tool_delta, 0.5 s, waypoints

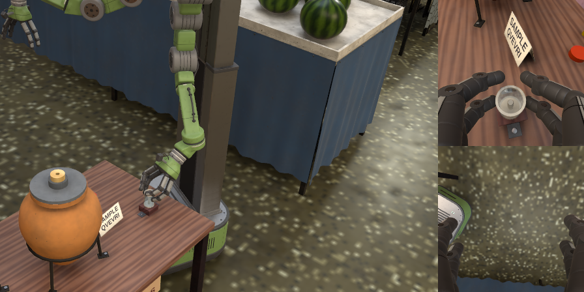R -719 1016 2134, -3 100 -6, -89 0 45, 126, tips 18 -74 147, 18 74 147, -18 74 147, -18 -74 147. L -125 1260 1512, -58 64 -50, -66 0 75, 17, tips 19 18 144, 18 -15 143, -18 -24 146, -18 24 146. Base. Camera 1344, 6 56 82, 99 -10 0

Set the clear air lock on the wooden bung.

L525500479500500500512t500505503i500493503m500501501r500499501 B500500500
